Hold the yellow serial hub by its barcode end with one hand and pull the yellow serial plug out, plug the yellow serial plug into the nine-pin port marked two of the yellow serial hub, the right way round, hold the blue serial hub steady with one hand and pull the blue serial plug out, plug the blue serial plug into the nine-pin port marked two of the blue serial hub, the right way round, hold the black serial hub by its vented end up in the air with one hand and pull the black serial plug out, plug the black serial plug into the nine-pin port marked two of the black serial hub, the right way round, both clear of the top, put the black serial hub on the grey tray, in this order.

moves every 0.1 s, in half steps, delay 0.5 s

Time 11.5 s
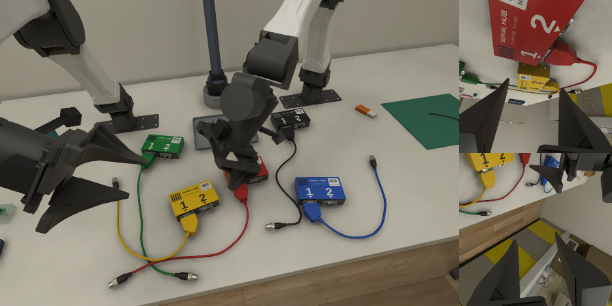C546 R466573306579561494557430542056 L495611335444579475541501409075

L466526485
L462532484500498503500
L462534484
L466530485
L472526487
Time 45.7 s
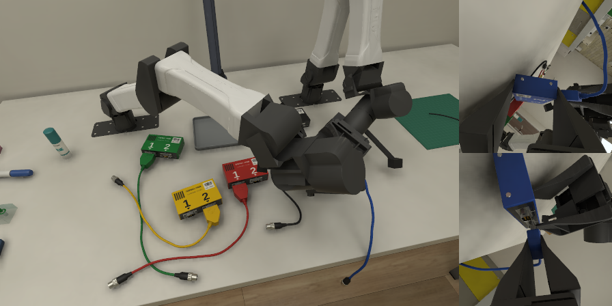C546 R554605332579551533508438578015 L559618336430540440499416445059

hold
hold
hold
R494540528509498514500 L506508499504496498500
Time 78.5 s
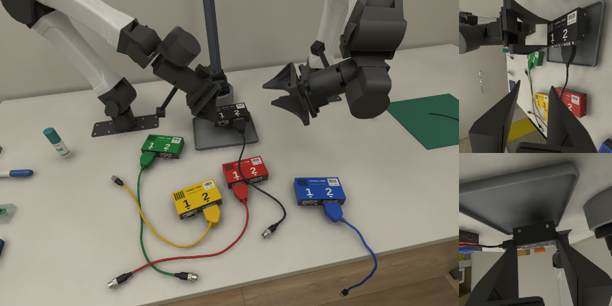C546 R489611390572568509490498599059 L521582370414548516547588493044

R512516501502498494500
R509524502502498497500
R502528501503500500500
R496526502502500501500
R494520501503500502513
R490518500502500504500
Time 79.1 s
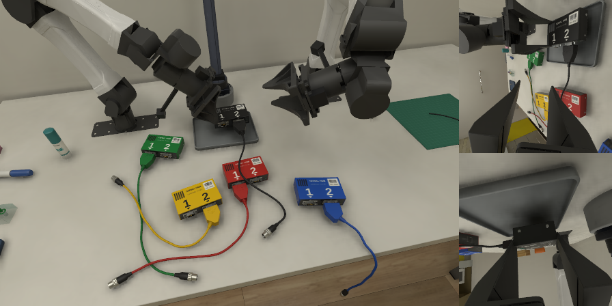C546 R489613390572568509490497599059 L521582370414548516547588493044

hold
R493512502
R497506500
R497490498500500497500
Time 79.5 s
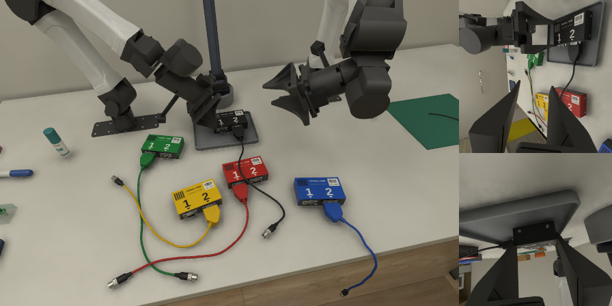C546 R488618391571570510490496599059 L521582370414548516547588493044

R496472495498500496500
R486454492496500495500
R476440492
R463426486
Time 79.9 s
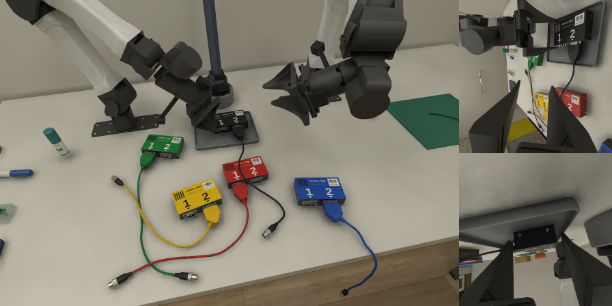C546 R487620391570571510490495599072 L521582370414548516547588493044

R452420477
R442418470
R438424467500498500500
R447438474
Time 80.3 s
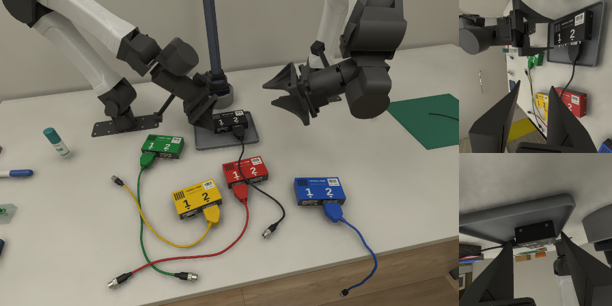C546 R485616390570571509491496599072 L521582370414548516547588493044

R461454482
R479472492
R491482496
hold
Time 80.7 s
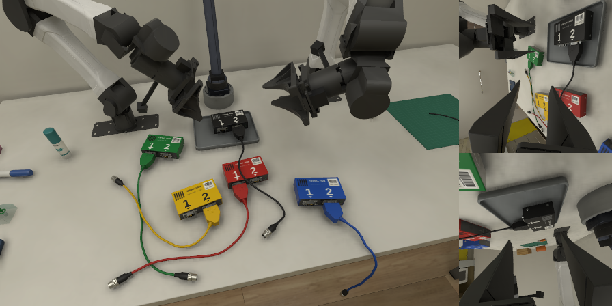C546 R478606387571570509491497600072 L521582370414548516547588493044

hold
L510496500
L516488495
L529468491495498496500
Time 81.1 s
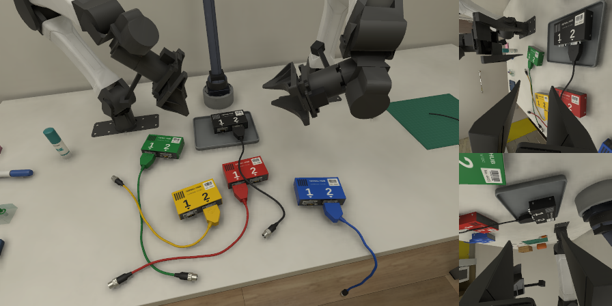C546 R470598383570571509490496599072 L521582370414548516547588493044

L540448490489494495500
L548446493481490489500
L548450498476486482500
L548456503468488476500
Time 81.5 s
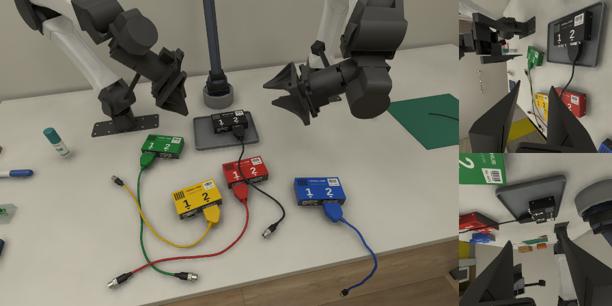C546 R470598383570571509490496599072 L521582371414548516547588493044

L545458506467488474500
L544462505467488471500
L544464505467488471500
L543466502465488470500
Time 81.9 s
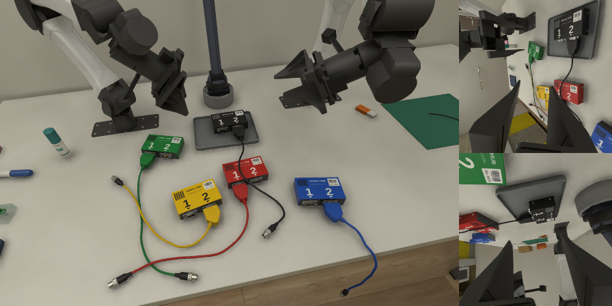C546 R470598383570571509490496599072 L527575369415552510551586491044

L542466501464486471500
L543464499462484470500
L543462499461484472500
L543462499461484472500
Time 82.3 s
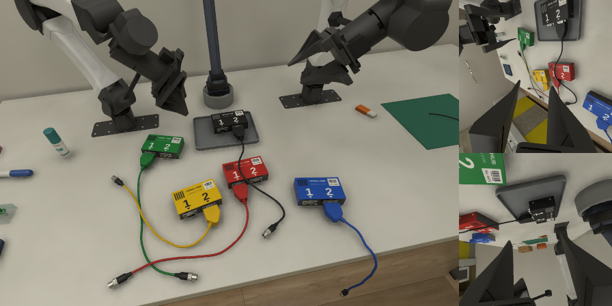C546 R470598383570571509490496599072 L534569369422563495562576480044

L539462501465484474500
L532468501471486479500
L523476499479490485500
L515484496
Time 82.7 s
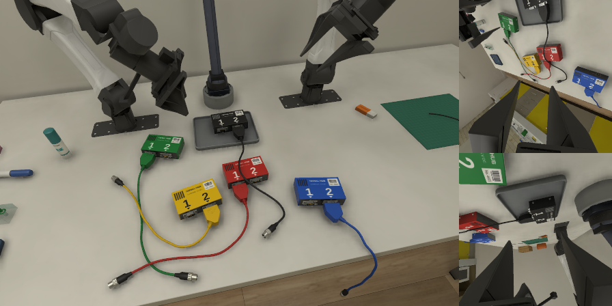C546 R470598383570571509490496599072 L540564370435572477575559472044

L511490495491496496500
hold
L505492496
hold
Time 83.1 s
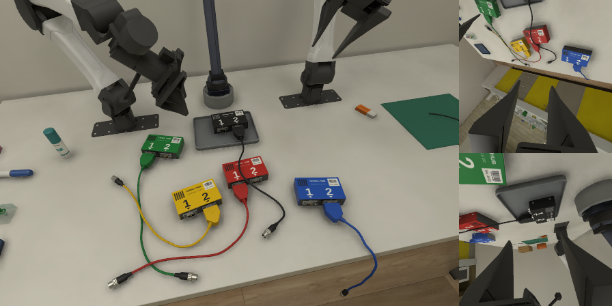C546 R470598383570571509490496599072 L547559371449575457586540468044

hold
hold
hold
hold
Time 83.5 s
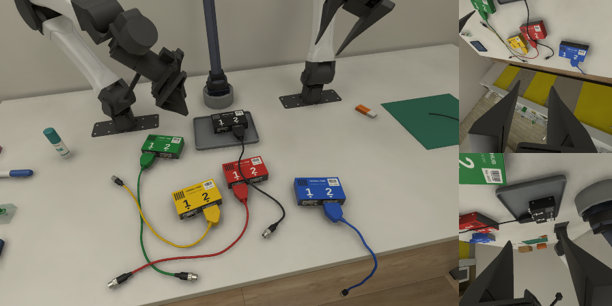C546 R470598383570571509490496599072 L548558371451574454587537468044

hold
hold
hold
hold
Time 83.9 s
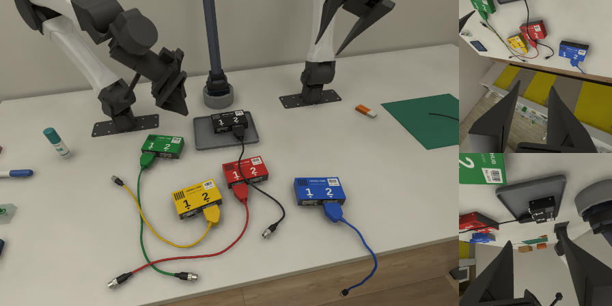C546 R470598383570571509490496599072 L548558371451574454587537468044

hold
hold
hold
hold
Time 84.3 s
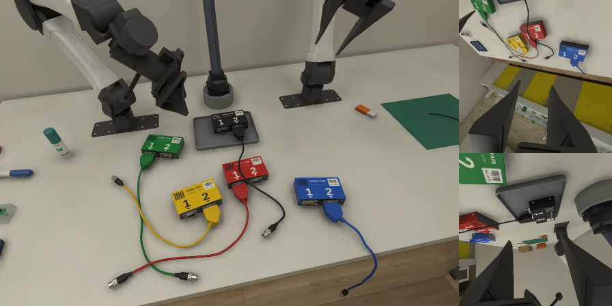C546 R470598383570571509490496599072 L548558371451574454587537468044

done
